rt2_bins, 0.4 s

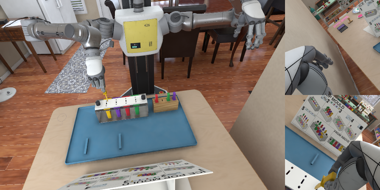R 574 -235 945, 0 0 -100, 100 0 0, 6, tips 16 34 134, 18 63 135, 7 48 68, -11 46 60. L 539 404 1087, 0 0 -100, -100 0 0, 104, tips 9 10 133, 25 -112 135, 7 -113 135, -11 -113 131. Base. Camera 1146 -94 1403, -73 5 -68, 12 99 -6

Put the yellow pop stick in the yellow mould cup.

0 128 123 126 128 128 128 254 128 128 128 128 128 128 128 128 128 128 128 128 128 128 128 128 128 128 0 128 128 128 128 128 128 128 128 128 128 128 128 128 128 128
